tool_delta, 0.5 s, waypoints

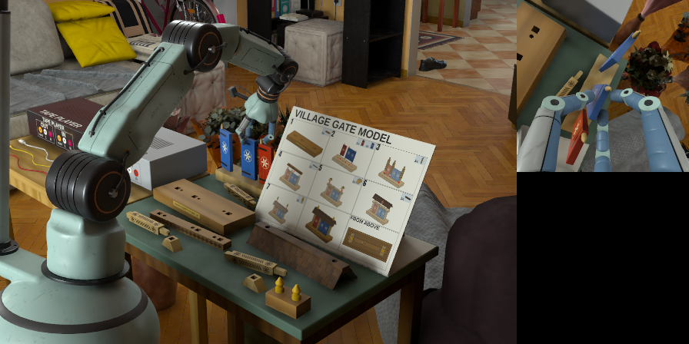R -29 667 1859, -30 89 34, 74 0 67, 28, tips 0 -22 146, 19 11 147, -19 11 147. Base. Camera 812, 0 38 92, 100 1 0

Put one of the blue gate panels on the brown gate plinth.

R493500514499500500501t500501499i501501500m500500500 B499500500
